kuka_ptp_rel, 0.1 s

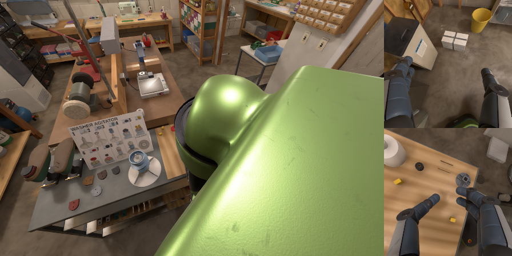R joints 56 -8 121 -3 -76 134, 238 -590 163, -37 -36 -86, -89 39 23, 31, tips 0 -24 146, 12 23 146, -12 23 147. L joints 85 -7 108 45 -85 47, 224 659 120, 24 63 -74, 83 -52 -18, 126, tips 0 75 145, 12 -74 147, -12 -74 147. Torso joints 707. Base. Head -66 50. Camera 63 -70 909, 26 -59 -77, -91 -41 0

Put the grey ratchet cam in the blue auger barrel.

R: PTP_REL {A1 1.77, A2 -0.71, A3 -1.88, A4 -3.14, A5 2.59, A6 2.78}
R: GRIP(31.1)
